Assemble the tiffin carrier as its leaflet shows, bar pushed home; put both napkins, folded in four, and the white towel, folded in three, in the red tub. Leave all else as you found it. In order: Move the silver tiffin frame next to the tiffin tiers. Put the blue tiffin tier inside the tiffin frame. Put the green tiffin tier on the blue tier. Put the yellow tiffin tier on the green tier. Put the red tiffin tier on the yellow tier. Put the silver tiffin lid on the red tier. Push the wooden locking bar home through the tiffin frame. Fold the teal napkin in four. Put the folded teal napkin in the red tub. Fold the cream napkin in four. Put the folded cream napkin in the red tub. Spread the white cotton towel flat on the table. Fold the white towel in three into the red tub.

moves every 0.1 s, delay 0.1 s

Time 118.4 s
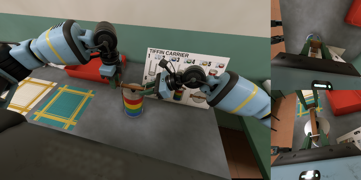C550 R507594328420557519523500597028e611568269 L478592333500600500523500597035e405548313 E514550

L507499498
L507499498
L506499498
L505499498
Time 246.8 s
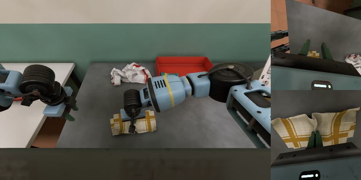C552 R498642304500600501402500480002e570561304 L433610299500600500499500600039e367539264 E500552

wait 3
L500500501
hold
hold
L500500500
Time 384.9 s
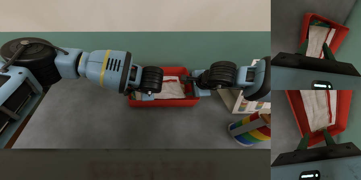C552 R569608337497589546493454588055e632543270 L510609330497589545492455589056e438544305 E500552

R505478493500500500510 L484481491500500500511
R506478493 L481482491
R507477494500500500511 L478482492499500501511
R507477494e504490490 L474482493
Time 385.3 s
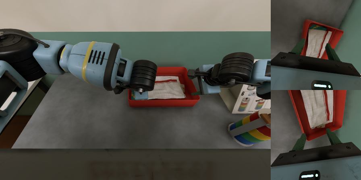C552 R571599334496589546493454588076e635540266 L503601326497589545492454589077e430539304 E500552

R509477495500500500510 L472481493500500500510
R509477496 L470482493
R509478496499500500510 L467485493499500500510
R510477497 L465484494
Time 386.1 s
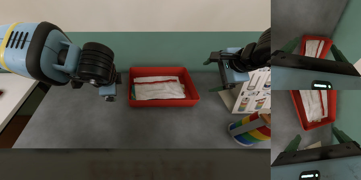C552 R579580331496589546493454589108e640535256 L475587321497589545492454589109e402530295 E500552

R509485500 L470490497
R508487500 L474491498
R506489500 L478494498
R503494500 L487497499
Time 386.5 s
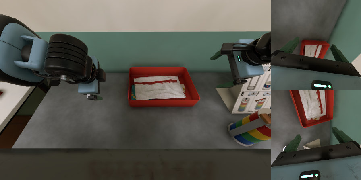C552 R583573331496589546493454589108e641534254 L463583320497589545492454589109e390529287 E500552

R501498500
hold
hold
hold
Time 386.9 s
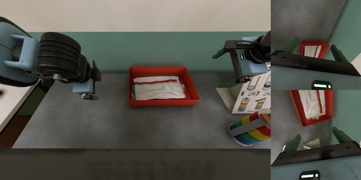C552 R583572330496589546493454589108e641534253 L461582319497589545492455589109e386529285 E500552

hold
hold
hold
hold
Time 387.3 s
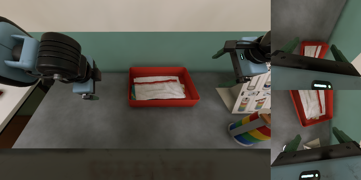C552 R583572330496589546493454589108e641534253 L461582319496589545492455589109e387529285 E500552

hold
hold
hold
hold
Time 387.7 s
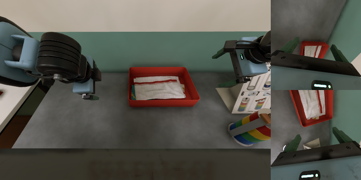C552 R583572330496589546493454589108e641534253 L461582319496589545492455589109e387529285 E500552

done
